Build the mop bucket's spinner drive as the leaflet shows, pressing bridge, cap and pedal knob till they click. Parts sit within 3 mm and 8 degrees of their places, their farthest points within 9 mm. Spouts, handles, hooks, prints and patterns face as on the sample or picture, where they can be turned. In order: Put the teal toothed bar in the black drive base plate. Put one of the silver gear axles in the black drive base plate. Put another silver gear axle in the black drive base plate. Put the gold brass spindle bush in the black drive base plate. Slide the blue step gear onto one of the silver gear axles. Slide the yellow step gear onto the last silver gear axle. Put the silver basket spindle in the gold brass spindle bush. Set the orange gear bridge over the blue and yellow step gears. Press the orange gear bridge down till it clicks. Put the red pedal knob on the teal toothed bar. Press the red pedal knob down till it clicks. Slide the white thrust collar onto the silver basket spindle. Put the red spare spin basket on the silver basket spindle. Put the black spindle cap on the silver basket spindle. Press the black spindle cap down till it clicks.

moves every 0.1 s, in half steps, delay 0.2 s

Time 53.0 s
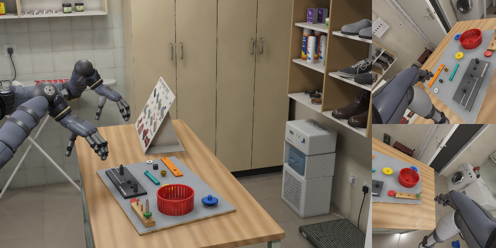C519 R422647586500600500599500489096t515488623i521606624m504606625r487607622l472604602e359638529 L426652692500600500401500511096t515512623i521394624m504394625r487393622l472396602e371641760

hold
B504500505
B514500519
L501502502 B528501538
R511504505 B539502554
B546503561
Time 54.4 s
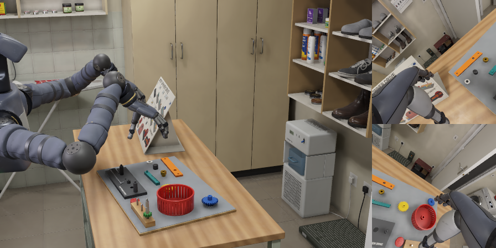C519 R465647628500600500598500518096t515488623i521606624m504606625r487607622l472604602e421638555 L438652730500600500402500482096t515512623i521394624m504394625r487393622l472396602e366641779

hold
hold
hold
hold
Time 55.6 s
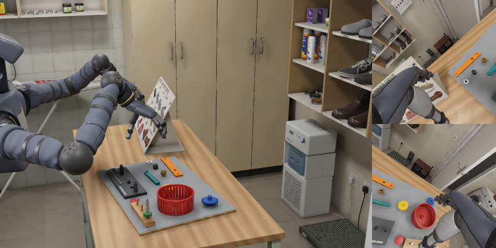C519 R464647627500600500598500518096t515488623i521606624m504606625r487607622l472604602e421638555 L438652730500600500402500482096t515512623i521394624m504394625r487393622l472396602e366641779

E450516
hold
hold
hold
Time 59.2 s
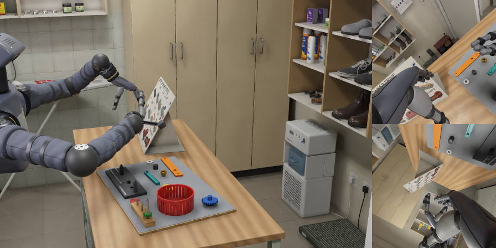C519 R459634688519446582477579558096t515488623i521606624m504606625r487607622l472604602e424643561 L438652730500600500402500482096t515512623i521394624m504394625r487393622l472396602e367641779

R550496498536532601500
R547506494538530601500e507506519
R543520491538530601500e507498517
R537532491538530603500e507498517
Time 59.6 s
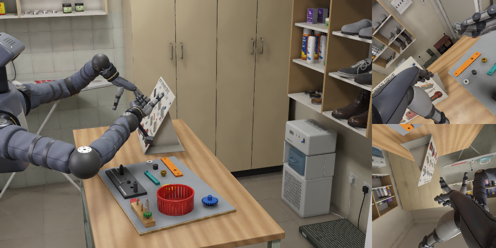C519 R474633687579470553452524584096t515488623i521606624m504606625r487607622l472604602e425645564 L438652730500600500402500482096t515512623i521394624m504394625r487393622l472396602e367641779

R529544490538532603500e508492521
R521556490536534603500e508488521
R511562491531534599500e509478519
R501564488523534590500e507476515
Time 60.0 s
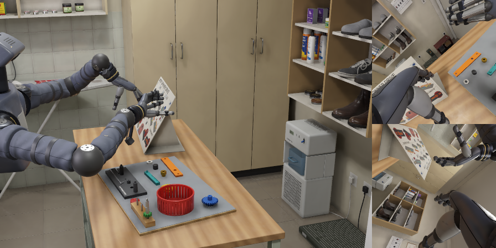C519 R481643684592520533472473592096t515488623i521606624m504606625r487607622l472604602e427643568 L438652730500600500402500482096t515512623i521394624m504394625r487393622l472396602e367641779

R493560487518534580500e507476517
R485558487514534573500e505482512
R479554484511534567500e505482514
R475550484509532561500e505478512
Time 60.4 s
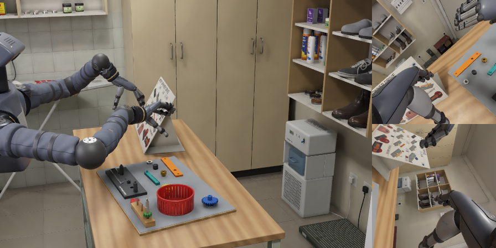C519 R480659681569570520521455587096t515488623i521606624m504606625r487607622l472604602e428639571 L438652730500600500402500482096t515512623i521394624m504394625r487393622l472396602e366641779

R475544484506532555500e505478510
R477540480502534550500e503482514 Le500500500
R480532478500536546500e503484514
R482530477497534540500e503490512
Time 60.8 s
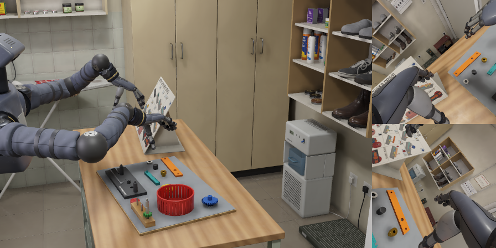C519 R474670677535593512560468574096t515488623i521606624m504606625r487607622l472604602e429635574 L438652730500600500402500482096t515512623i521394624m504394625r487393622l472396602e367641779

R488524479496530532500e503488514
R492520479494526526500
R493514481494522520500
R495508486495516514500
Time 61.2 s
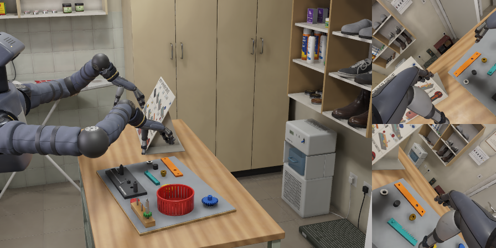C519 R469677671508600503583492554096t515488623i521606624m504606625r487607622l472604602e430633576 L438652730500600500402500482096t515512623i521394624m504394625r487393622l472396602e367642779

R497506492495512510500
R496502496
R498500498500502502500
hold
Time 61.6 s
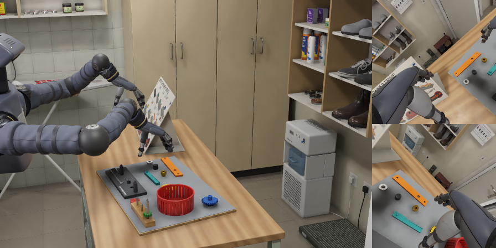C519 R468679669500600500589500546096t515488623i521606624m504606625r487607622l472604602e430632578 L438652730500600500402500482096t515512623i521394624m504394625r487393622l472396602e367642779

hold
hold
hold
Ri501500500m501500500r500484501l500495502
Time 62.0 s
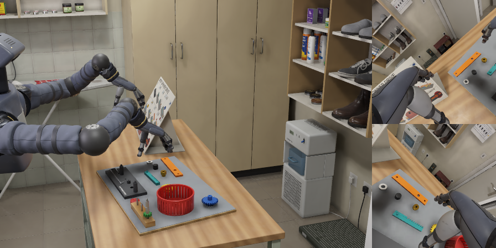C519 R468679669500600500589500546096t515488623i521606624m504606625r487607622l472604602e430632578 L438652730500600500402500482096t515512623i521394624m504394625r487393622l472396602e367642779

Ri502500500r500456492l502471507
Ri502500500m502500500r502438465l506442491
Rr503452448l507441463
Rr502478457l505467455
Rl501493466
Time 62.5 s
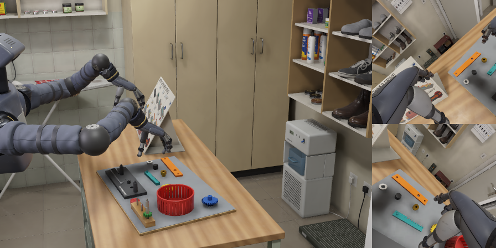C519 R468679669500600500589500546096t515488623i523605624m506606625r488550601l475558604e430632578 L438652730500600500402500482096t515512623i521394624m504394625r487393622l472396602e367642779

Rr500500495l500500489
Rt500502501i501496501m500498500r500501496l500500495 Lt500498501i500502501m500502500r500503500l500502501
R500510500t500511501i501486501m500489500 L503506490t500490501i500510501m500511500r500511500l500508504
R500524500t500511501i500486501m500488500 L506514478t500489501i500511501m500512500r500512500l500508504
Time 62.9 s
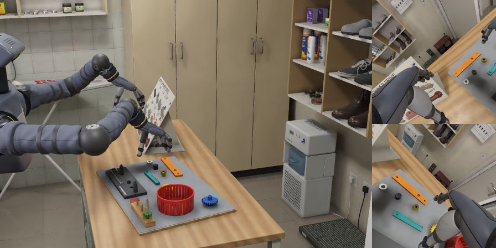C519 R468679669500600500589500546096t515488623i523605624m506606625r490540569l479538562e430632578 L438652730500600500402500482096t515512623i521394624m504394625r487393622l472396602e367642779

R500546500t500514501i500489500m500488500r500500499 L513528459t500487500i500512500m500512500r500512500
R500564498t500512500i500489500m500488500e500528502 L519542441t500488500i500511500m500512500r500512500l501505503
R500574498t500512500i500489500m500488500e500528502 L523548434t500487500i500512500m500512500r500512500l501512503
R500574498500502498500t500512500i500489500m500488500 L523546434t500487500i500512500m500512500r500512500l500509503
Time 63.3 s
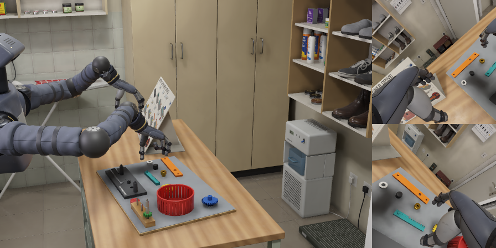C519 R468686669500600500589500546075t515502625i524590626m506593625r490540566l478539560e430637578 L440656724500600500402500482076t515498624i521408625m504407625r488407622l472404606e372644776

R498560500t500511500i500488500m500488500 L516538445t500494500i500505500m500505500r500505500l500512501
R500540500t500510500i500488500m500488500 L511526463t500497500i500505500m500505500r500505500
R500518500t500509500i500494500m500489500 L505512482t500497500i500503500m500504500r500503500
R498506500t500508500i500496500m500495500 Lt500490499i500506499m500503499
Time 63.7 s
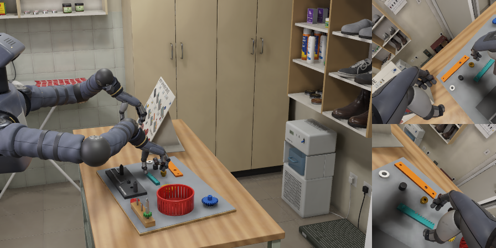C519 R468700669500600500589500546045t515516625i524575626m506577625r490540566l478539560e430643578 L444665711500600500402500482051t515486624i521420626m504419625r488419622l473419611e380648769

Rt500503500m500497500 L498500500t500499500i500501500m500502500
Ri500497499m500498499 Lt500501500
Rt501511497i499493498m500493498r500500498l501500498
Rt500502500i500499500m500499500r501500500l501500500 Lt500501500
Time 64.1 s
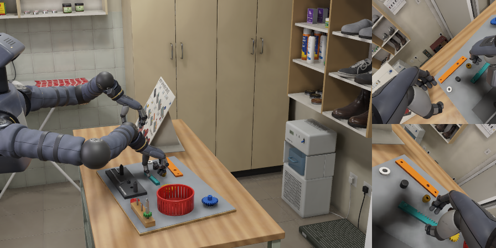C519 R468702669501600500589499546030t515524625i524569626m506569625r490540566l478539560e430644578 L445666709500600500402500482042t515481624i521424625m504423625r488422622l473420609e381649769

Ri500502501r500500501
Rr500500501l500500501
hold
hold
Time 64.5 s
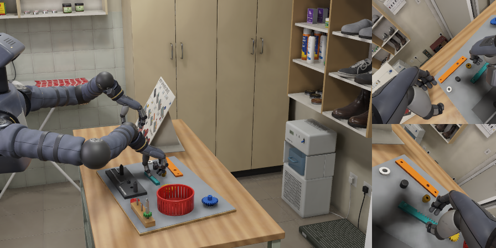C519 R468702669501600500589500546026t515527624i524567625m506567625r490540566l479539559e430644578 L445666709500600500402500482045t515483624i521423626m504423625r488422622l473420609e381649769

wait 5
R500512500500498502500
R500524502
R500528502
R500526502
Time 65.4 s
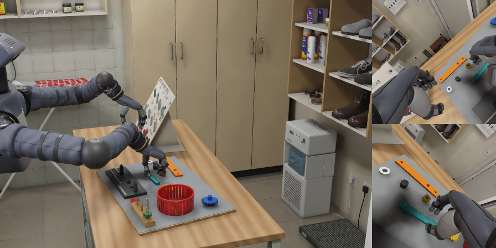C519 R468703669500600500589500546027t515526625i524568626m506568625r490540566l479539560e430645578 L445666709500600500402500482045t515483624i521423626m504423625r488422622l473420609e381649769

R500518500
hold
hold
Rt500506500i500495500m500496500
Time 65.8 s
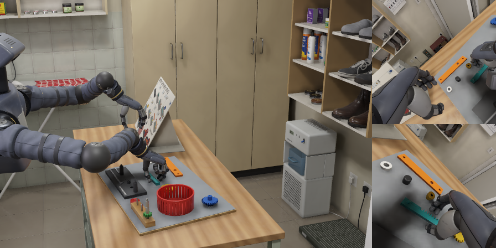C519 R468708669500600500589500546027t515526625i524568626m506568625r490540566l479539560e430647579 L445666709500600500402500482045t515483624i521423626m504423625r488422622l473420609e381649769

Ri500494500m500495500
R498500500t500506500i500493500
Rt500506500i500493500m500495500
Rt500505500i500493500m500495500
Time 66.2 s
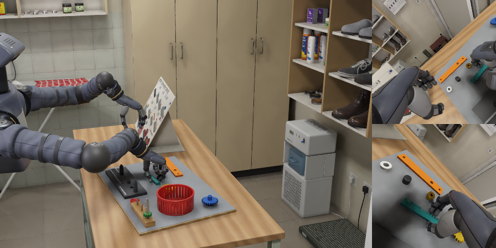C519 R468708669500600500589500546016t515531625i524562626m506563625r490540566l479539560e430647579 L445666709500600500402500482045t515483624i521423626m504423625r488422622l473420609e381649769

Rt500501499i500493499m500495500
Rt500506498i499496498m500499499
Rt501513496i499495498m500497498r500500497l500501498
Rt502521493i498493497m500495497l501500497
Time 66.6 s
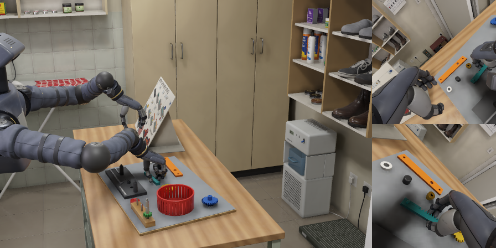C519 R468708669500600500589500546014t515531625i524558626m506560626r490540566l479539560e430647579 L445666709500600500402500482045t515483624i521423626m504423625r488422622l473420609e381649769

Rm500493497r500500497l501501497
Ri498491497m500492497r500500497l501501497
Ri499490496r500500497
Rr500500497l500500498
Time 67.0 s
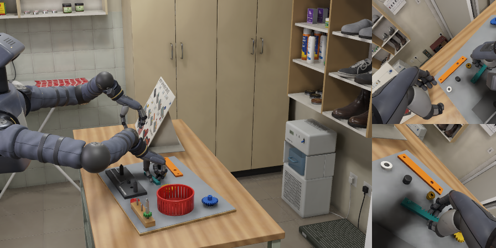C519 R468708669500600500589500546011t515534624i523560626m507561625r490540563l479540556e430647579 L445666709500600500402500482045t515483624i521423626m504423625r488422622l473420609e381649769

Rr500500497l500500498
hold
R500496500i498491497m499492496r500501497l500501498
R500484500
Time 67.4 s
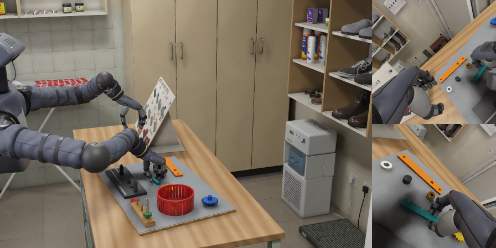C519 R468708669500600500589500546011t515534624i525559625m507561625r490540559l479540553e430647579 L445666709500600500402500482045t515483624i521423626m504423625r488422622l473420609e381649769

R498468500
R488452501t503518494r499501499l500501499
R474442502e502466496
R448446502500502500500e501466492
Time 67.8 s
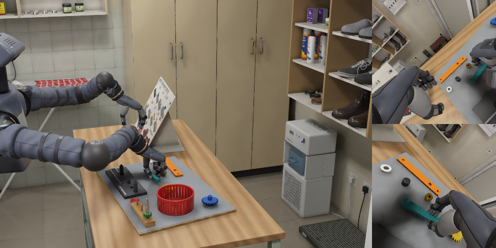C519 R467702669500600500589500546011t515534624i524559625m507561625r490541557l478541552e430644578 L445666709500600500402500482045t515483624i521423626m504423625r488422622l473420609e381649769

R423452504500504500500r500501499l500500499e500474494
R409460505500504500500e502480504
R407466507498504500500e503484508
R413480507e505486516
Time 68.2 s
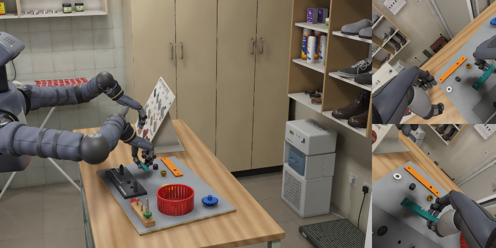C519 R452691670500600500590500544011t515534624i524559626m507560625r490542556l478542551e430638577 L445667709500600500402500482045t515483624i521423626m504423625r488422622l473420609e381648769

R423496506500502502500
R444520504500502502500
R468532502
R484546499
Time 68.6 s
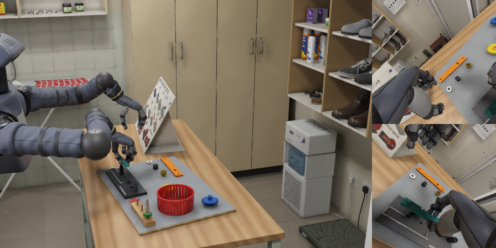C519 R436690671500600500590500543011t515534624i524559626m507560625r490542556l478542551e431638581 L445666709500600500402500482045t515483624i521423626m504423625r488422622l473420609e381649769

R494548500
R498544502
R500534502
R498520500
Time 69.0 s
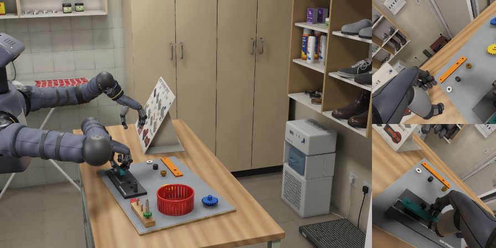C519 R434701671500600500591500543011t515534624i524559626m507560625r490542556l478542551e430644582 L445666709500600500402500482045t515483624i521423626m504423625r488422622l473420609e381649769

hold
hold
R500500500
hold
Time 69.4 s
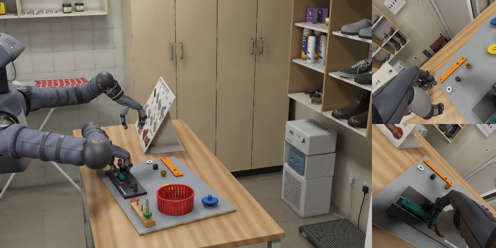C519 R433702671500600500591500543011t515534624i524559626m507560625r490542556l478542551e430646582 L445666709500600500402500482045t515483624i521423626m504423625r488422622l473420609e381649769

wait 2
R498504498502502500500
R496508496506504498500t504518494i498490497r500501500
R496510496
R498508498t503514496i498493498m499494498
R500506500t500505499i499497499m500498499r500499500
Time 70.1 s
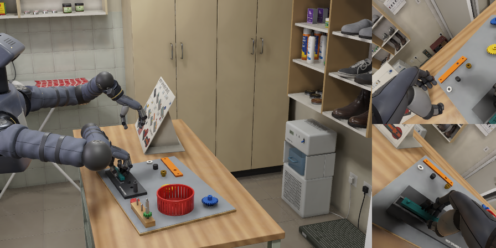C519 R433704671500600503591498541011t516534624i524560626m507560625r490543556l478542551e430647581 L445666709500600500402500482045t515483624i521423626m504423625r488422622l473420609e381649769

Rt499499500i500501500m500501500e500496504
Rt499498500i501502500m500502500
Rt500496500i500503500m500503500
Rt500495500i500504500m500504500
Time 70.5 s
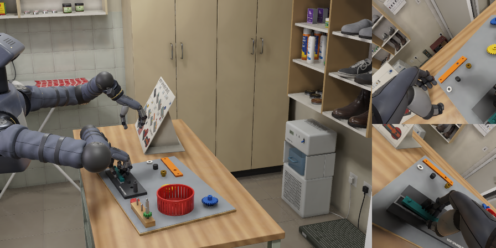C519 R433704671501600503591498541014t516533624i524561626m507562625r490542556l478542551e430647581 L445666709500600500402500482045t515483624i521423626m504423625r488422622l473420609e381648769

Rt500493500i500506499m500505500r500499504l501499504
Rt499494500i500504499m500503500l500499503
Ri500502500m500501500r500499507l501498506
Rt499500500r500499505l500499503
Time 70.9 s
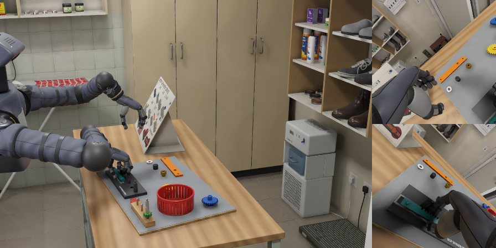C519 R433705671500600503591499541024t515527624i524566625m507567625r490541558l478541553e430647581 L445666709500600500402500482045t515483624i521423626m504423625r488422622l473420609e381648769

Rt500501500r500499504l500500503
R496498498r500500502l500500502
R492498495r500500502
hold
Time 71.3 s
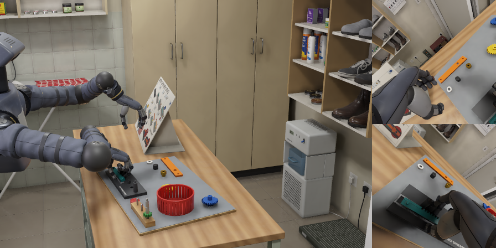C519 R433705671500600503591499541026t515526624i524567626m507567625r490540564l478540557e430647581 L445666709500600500402500482045t515483624i521423626m504423625r488422622l473420609e381648769

Rl500500501
R502498502
R504498502
R504498502
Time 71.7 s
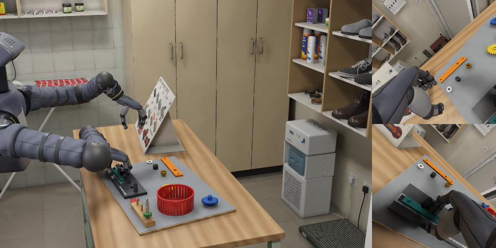C519 R432704670500600503591499541026t515526624i524567626m507567625r490540566l478540559e430647580 L445666709500600500402500482045t515483624i521423626m504423625r488422622l473420609e381648769

Rl501499501
hold
hold
R500488500
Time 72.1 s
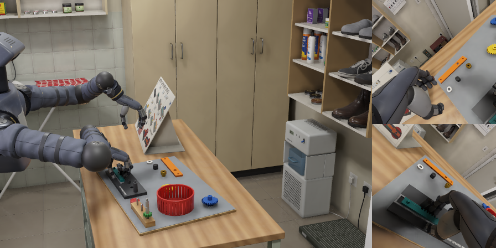C519 R433704671500600503591499541026t515526624i524567626m507567625r490540566l479539560e430647581 L445666709500600500402500482045t515483624i521423626m504423625r488422622l473420609e381648769

R500478500
R498474500
R498476500
R500486500
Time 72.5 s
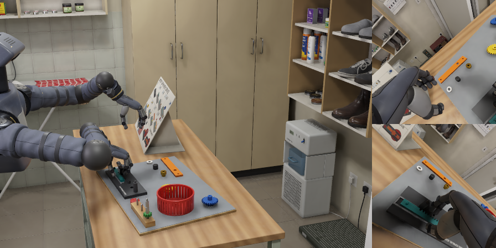C519 R433700671501600503591498541026t515526624i524567626m507567625r490540566l479539560e430645581 L445666709500600500402500482045t515483624i521423626m504423625r488422622l473420609e381648769

hold
hold
Rt500499500i499501500m500499500
Rt500491502i498511502m499493496
Rt500478502i496525501m498481478
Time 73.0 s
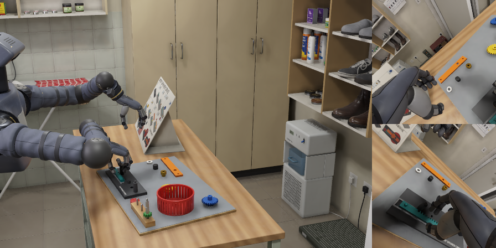C519 R433699671500600503591499541026t515526624i524568626m507567625r490540566l479539560e430644580 L445666709500600500402500482045t515483624i521423626m504423625r488422622l473420609e381648769

Rt500468500i496533499m499479462
Rt500470497i494527496m502487460
Ri494514496m502495472
R500498500m500499488
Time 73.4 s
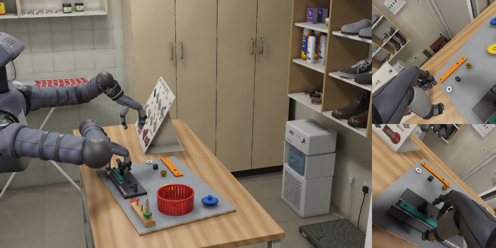C519 R433699671500600503591499541062t515496625i519601626m506545588r490540566l479539560e430644581 L445666709500600500402500482045t515483624i521423626m504423625r488422622l473420609e381648769

Rm500499494
Ri500503499
R500492498t500502500i500502499 L504506498500504498500
R500478496 L513518493498514496500
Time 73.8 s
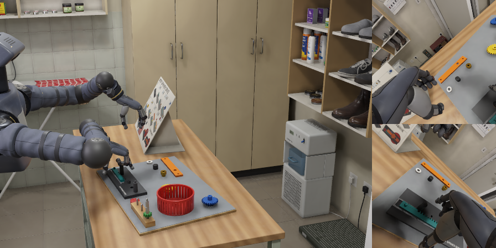C519 R433699671500600503591499541070t515488623i515602625m506544574r490540566l479539560e430644581 L445666709500600500402500482045t515483624i521423626m504423625r488422622l473420609e381648769

R508470481500498500500t500507501i500491500e498474476 L519530487499522492500
R519470455500494500500t500514501i500489500 L523536486499528490500
R527478430500490500500t500516501 L523540484499532490500e479520510
R535488412500488500500t500513501i500489500 L525540482497532488500
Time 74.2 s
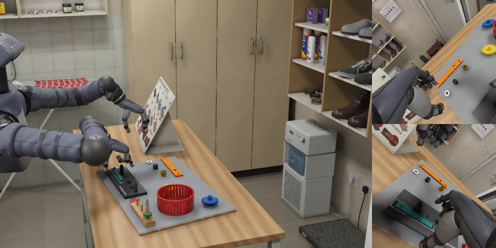C519 R435693666501600502590498543058t515495624i515593626m506543574r490540566l479539560e429640574 L449672707505600499400505497045t515483624i521423626m504423625r488422622l473420609e378653770

R537496405498486500500t500513500i500488500 L525540482497532488500
R537498405498486500500t500513500i500488500 L525542484497532490500
R537496407498486500500i500488500 L527542484497532488500
R537496407498486502500t500509500i500488500e436484413 L527542484497532488500
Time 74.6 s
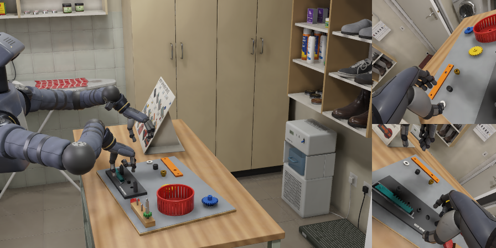C519 R443691646501600502586499551033t515513625i515580625m506543574r490540566l479539560e419638551 L455681703512599495403513521045t515483624i521423626m504423625r488422622l473420609e375657771

R539496407498488500500t500509500i500488500 L525540484497532490500
R539496407498488500500t500509500i500494500 L525540484497532490500
R537500409498486500500t500503500 L525538486497530490500
R534506416500486500500t501504499i501493499r500500499l500500499 L523534488497526490500
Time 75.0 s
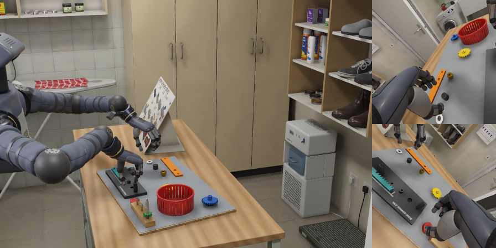C519 R451691626500600500580500560016t515524625i515567626m506543574r490540566l479539560e405636534 L461690699518598489412521543045t515483624i521423626m504423625r488422622l473420609e374662770

R525516438500490500500t500503500i500498500r500500501l500501500 L515524491499516492500
R512524469t500504499i500496499r499500500
R503524490t501510498i501491498m500500498r500501498l500500498 L502500500500502498500
R500512498498500500500t500501500i499501500m500500501r500501500l500499500 L500498502
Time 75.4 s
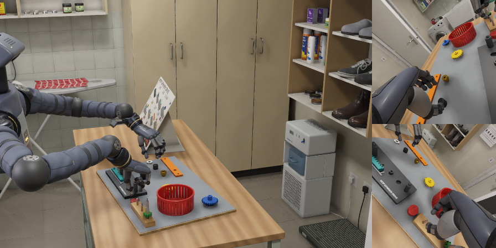C519 R457694612500600501576499565010t515528624i516563625m506543574r490540566l479539560e397637528 L464695697522597486420526554045t515483624i521423626m504423625r488422622l473420609e374664769

R500502500m500500501r500500501
Ri499506501l500500501
L500500500
hold
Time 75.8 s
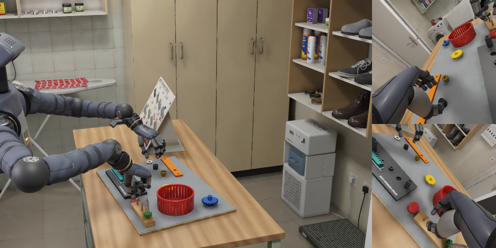C519 R457695612500600500576500565009t515529624i515563625m506544574r490540566l478539559e397637528 L464695697522596486420526554045t515483624i521423626m504423625r488422622l473420609e374664769

hold
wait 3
R498514502
R498528502502500502500
R500534502e506504504
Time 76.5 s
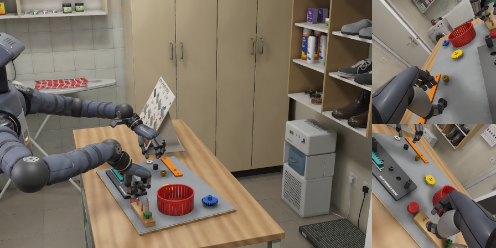C519 R456697612500600500576500565009t515529624i515564625m506544574r490540566l478539559e397638528 L464695697522596485420526554045t515483624i521423626m504423625r488422622l473420609e374664769

R500532500
R500520500
hold
hold
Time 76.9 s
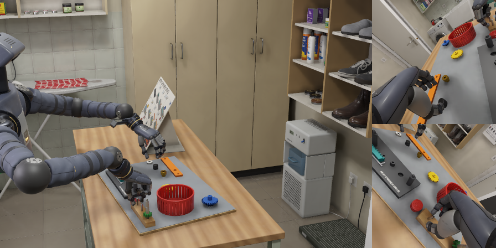C519 R456703612499600501576500565009t515529624i515564625m506544574r490540566l478539559e398639528 L464695697522596485420526554045t515483624i521423626m504423625r488422622l473420609e374664769

Rt500504500i500497500
Rt500505500i500496500
Rt500505500i500496500
Rt500504500i501496500
Rt500504500i501496500
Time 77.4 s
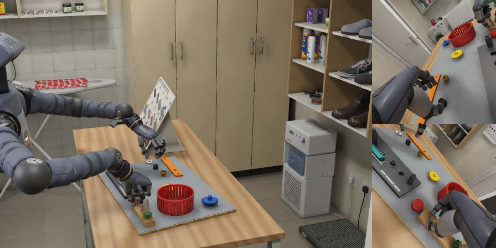C519 R456703613500600501576500565003t515534624i516560625m506543574r490540566l478539559e398639528 L464695697522596485420526554045t515483624i521423626m504423625r488422622l473420609e374664769

Rt500504500i501496500
Rt500504500i500496500
Rt500504500i500496500
Rt500502499i500497499r500500499
